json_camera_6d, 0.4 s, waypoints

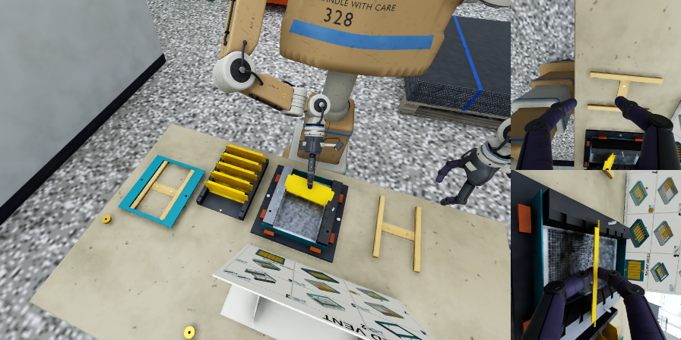R 170 44 781, -5 99 11, -25 10 -96, 0, tips 0 -5 144, 0 6 146. L 510 53 684, -8 55 83, -23 80 -55, 55, tips 0 36 146, 0 -36 147. Base. Camera 740, -1 -57 -82
{"right": {"position": [0.170, 0.044, 0.781], "rotation": [0.966, 0.080, -0.246, -0.253, 0.097, -0.962], "gripper": 0.000, "thumb": [0.000, -0.005, 0.144], "index": [0.000, 0.006, 0.146]}, "left": {"position": [0.510, 0.053, 0.684], "rotation": [0.970, 0.236, -0.064, -0.232, 0.800, -0.553], "gripper": 0.055, "thumb": [0.000, 0.036, 0.146], "index": [0.000, -0.036, 0.147]}, "base": [0.000, 0.000, 0.000]}

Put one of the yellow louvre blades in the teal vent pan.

{"right": {"position": [0.167, 0.053, 0.783], "rotation": [0.967, 0.060, -0.247, -0.252, 0.090, -0.963], "gripper": 0.000, "thumb": [0.000, 0.021, 0.127], "index": [0.000, -0.035, 0.113]}, "left": {"position": [0.510, 0.053, 0.684], "rotation": [0.970, 0.236, -0.065, -0.232, 0.800, -0.553], "gripper": 0.055, "thumb": [0.000, 0.037, 0.146], "index": [0.000, -0.036, 0.147]}, "base": [0.000, 0.000, 0.000]}
